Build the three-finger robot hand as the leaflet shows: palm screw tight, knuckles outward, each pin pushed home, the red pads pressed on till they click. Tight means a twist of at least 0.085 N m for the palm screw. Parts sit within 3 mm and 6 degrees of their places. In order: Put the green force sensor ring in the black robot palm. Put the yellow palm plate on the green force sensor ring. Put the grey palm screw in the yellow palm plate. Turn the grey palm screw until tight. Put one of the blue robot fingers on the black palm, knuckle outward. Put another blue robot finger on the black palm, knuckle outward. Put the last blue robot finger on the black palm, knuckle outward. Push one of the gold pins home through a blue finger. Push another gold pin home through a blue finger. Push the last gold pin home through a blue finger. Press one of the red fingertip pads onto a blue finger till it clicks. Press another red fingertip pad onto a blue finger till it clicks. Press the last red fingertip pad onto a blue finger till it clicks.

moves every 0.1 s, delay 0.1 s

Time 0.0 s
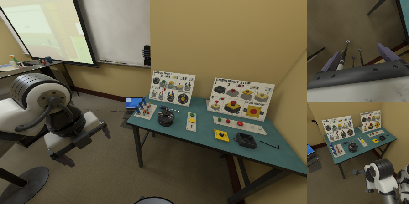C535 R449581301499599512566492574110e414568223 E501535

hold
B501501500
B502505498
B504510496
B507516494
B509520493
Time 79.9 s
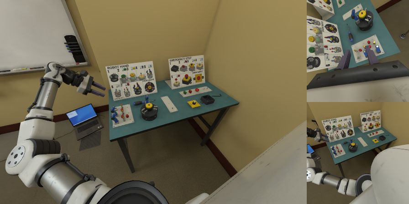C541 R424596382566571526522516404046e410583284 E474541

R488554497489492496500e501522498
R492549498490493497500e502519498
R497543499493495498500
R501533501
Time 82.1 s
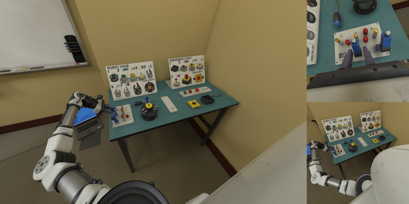C541 R428634384567571523533500405032e413602284 E474541

R500501500500501500468
R500500500
R500499500500500500500
hold
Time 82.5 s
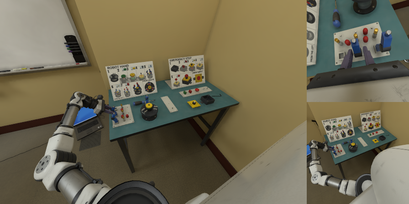C541 R428634385567571522532500405032e414602284 E474541

hold
hold
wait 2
R500498500
R500494500e498494499
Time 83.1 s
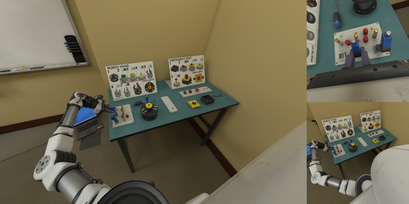C541 R428634385567571523532500405019e414602284 E474541

R501485500501501501500
R502478499503502502500
R506474498510504504500
R509475496517507507500
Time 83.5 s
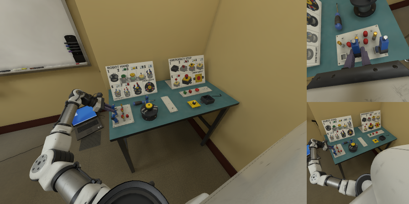C541 R429628384566571524530504405019e412599282 E474541

R515479493524512512500e491507472
R518484492529515516500e492511468
R521487491531516520500e494515467
R521488491531517523500e496514470
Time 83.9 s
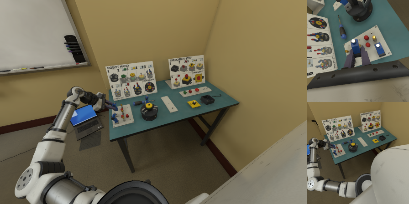C541 R436619381555572542504547412019e408603270 E474541

R521488490529518525500e497510474
R520488490526517527500e497505477
R520489490523517530500e496499481
R520489490521517532500e496494485
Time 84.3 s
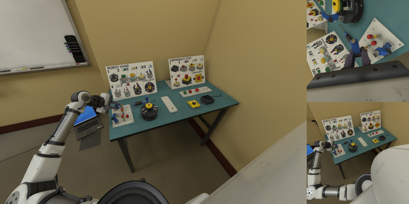C541 R444615377541572556466569436019e407605260 E474541

R519488489518517533500e495488488
R519488489515517535500e494481492
R519489489512517536500e493475496
R519489488509517537500e493466501
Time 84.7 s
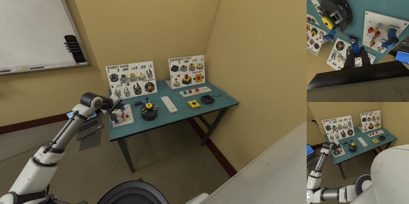C541 R452610373520572567422553467019e405598256 E474541

R519489488505517538500
R519488488502517538500
R519489488499517538500
R519490490496517538500e505444527
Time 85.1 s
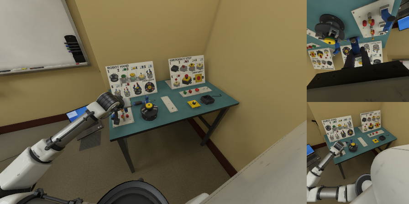C541 R460605368497572569400504492019e403580261 E474541

R521492495493517538500e513440538
R523495501490517537500e521440546
R525499508486517536500e531445555
R526501513484516535500e539455560
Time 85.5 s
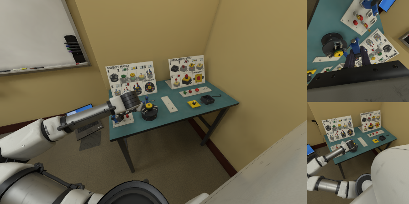C541 R469603367475572565414452519019e412556280 E474541

R528502516481517533500e542476562
R529502516478517531500e546483558
R529503516475517529500
R529502516473517528500
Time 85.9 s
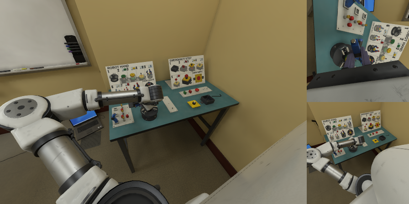C541 R483604374452572551458431558019e431546304 E474541

R529502516471517525500
R529502516469517522500
R530503515467517519500
R530504514466517517500e555499528
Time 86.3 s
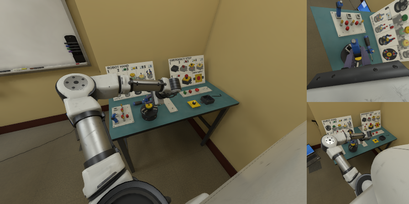C541 R493604380439572534492452587019e453544320 E474541

R527506513469515513500e551501523
R523507512474512510500
R515512508481509506500
R508515504489506503500
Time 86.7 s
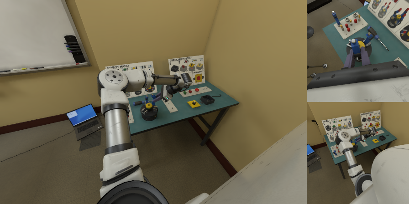C541 R504607385431571516516493598019e470547329 E474541

R503513502495503501500
R501509500
hold
R500501500501500500500
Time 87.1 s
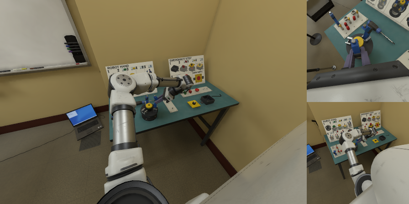C541 R505612385431571514520500598019e472550330 E474541

hold
hold
hold
R500501500
R501502500
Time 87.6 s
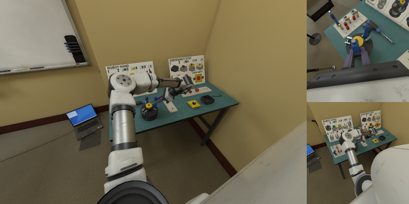C541 R505612386431570515520499598019e472550330 E474541

R501503500500499500500
R501504500
R500506500
R500506500
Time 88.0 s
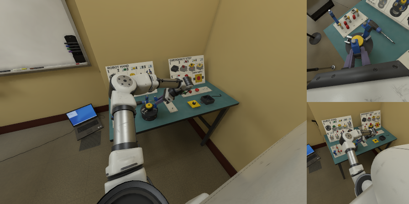C541 R506614386430570514519499598019e472551330 E474541

R500506500
R500507501
R500506501
R500506501
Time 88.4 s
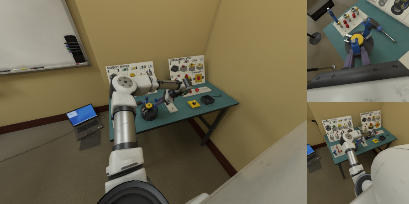C541 R506616385430570513519500598019e472553331 E474541

R500506501e501500500
R500506501
R501506501
R501506501
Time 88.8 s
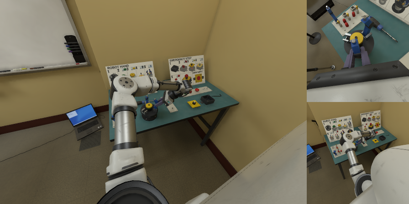C541 R506619386430570513519500598019e473553331 E474541

R501506501
R500505501
hold
R500500500500500500500
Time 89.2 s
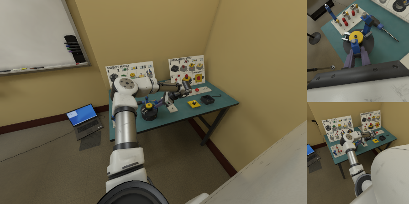C541 R505620385430570513519500598019e473554331 E474541

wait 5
R501500501500500499515
R501500501501500499511
hold
hold
hold
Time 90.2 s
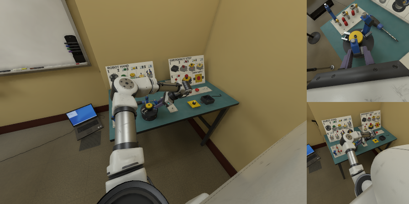C541 R506620386430570514519499598030e472554331 E474541

R502498499
R505495499
R510487498
R514478497501500500500
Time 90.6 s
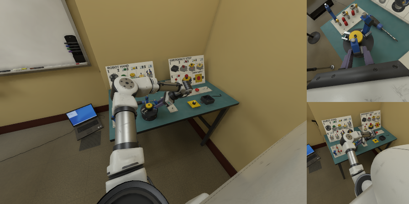C541 R508618385431571514519499598030e474553331 E474541

R513474496506498498500
R506475497513494496516
R495481497522490493500e482482489
R484488498530486489500e470483485
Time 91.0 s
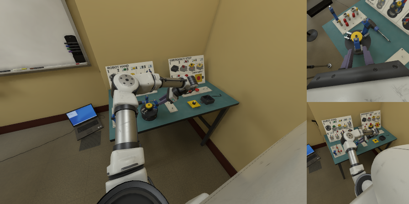C541 R511609384433571520513485598030e471547329 E474541

R478494498534484485500e460488482
R475497499535483481500e455493479
R475499498534482478500e453497477
R475499498532482475500
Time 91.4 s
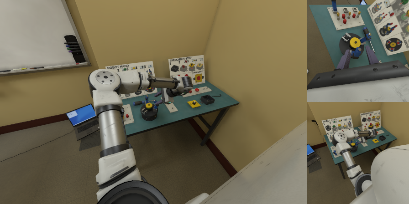C541 R502606383443571540483441579046e453543320 E474541

R475498498529482472500
R475499498527482470500
R476499497524482468500e449521465
R477499497521483466500e451527462
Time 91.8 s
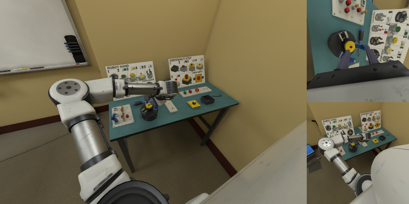C541 R492606382460571558439432541046e432550307 E474541

R476498497518483464500e454534459
R476498497515482462500
R477498496512482461500
R478498496509483461500e469552455
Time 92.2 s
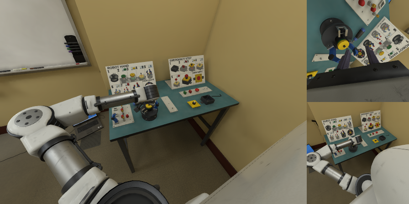C541 R482605381482572568405469508046e414567290 E474541

R477499495505483461500
R476500494501483460500
R474502494497483459500e491552462
R472504494494483460500e496547465
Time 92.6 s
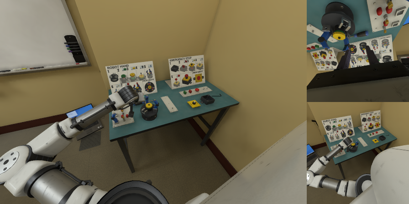C541 R472604378507571570405526483046e406589272 E474541

R469507493490483461500e500540470
R468509491487483462500e502535474
R466510491484483463500e503527479
R466510490481483465500
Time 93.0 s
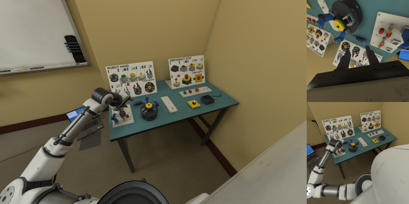C541 R458607375531571564441566455046e407604261 E474541

R466510490477483467500
R465510490474483469500
R465511490471483471500e499496502
R465510489469483474500e497489505
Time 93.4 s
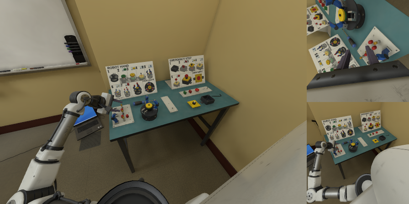C541 R443611371551571549489562422046e408607259 E474541

R465510489468484478500e497485509
R467511490468485481500e498484513
R473514492472487485500e499487513
R482517494478490489500
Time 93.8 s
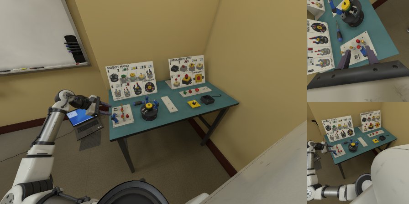C541 R428617366565570529526515405046e407602264 E474541

R492520498486494494500
R501521501493497498500
R505518501
R505513501
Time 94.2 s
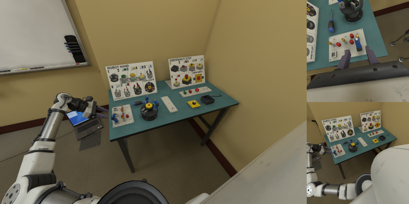C541 R427624366568570523532500405046e408603266 E474541

R502507501
hold
hold
R500500500
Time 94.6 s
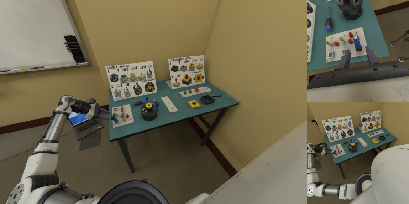C541 R427627366568570523532500405046e408605266 E474541

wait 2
R502503500500500500486
R505506501
R508511502
R510514503499500501500
R511514503
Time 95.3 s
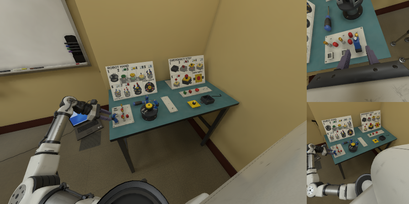C541 R430630367567570523532500405037e409607266 E474541

R510512503e501503499
R506508502
R503504501
hold
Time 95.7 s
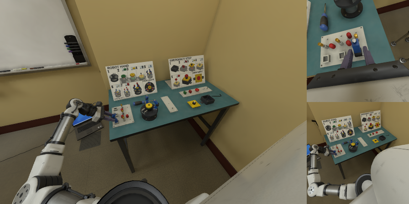C541 R433634368567571522532500405032e409608266 E474541

hold
R500500500500500500468
hold
hold
hold
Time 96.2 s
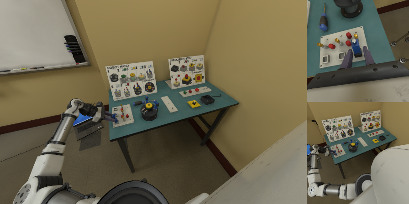C541 R433635368567571522532500405030e409608266 E474541

hold
hold
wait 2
R500497500
R500493500
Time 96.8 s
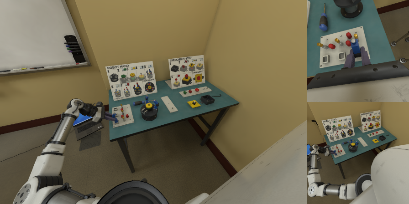C541 R433635368567571522532500405019e409608266 E474541

R502484500500499500500
R506477501500498500500
R515472503500495500500
R526471506500492500500
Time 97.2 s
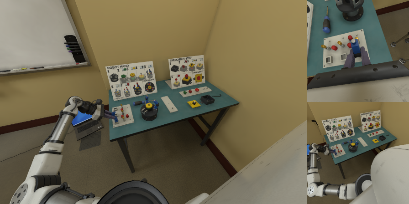C541 R435627368566571524534500406019e408605266 E474541

R539474509501489500500e497494495
R548479511501486499500e498496496
R552481511500485499500e498494499
R553481511500484500500
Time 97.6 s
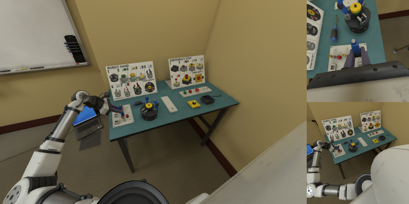C541 R452617372561571535550500413019e407602265 E474541

R553481511501484500500
R551483511501485499500
R535489507501490499500
R517495504500494500500
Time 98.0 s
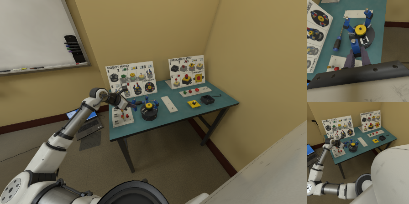C541 R474610377553570548567501426019e407598270 E474541

R507498502500497500500e499493502
R506499501500498500500
R507499501500498500500
R507499502500498500500
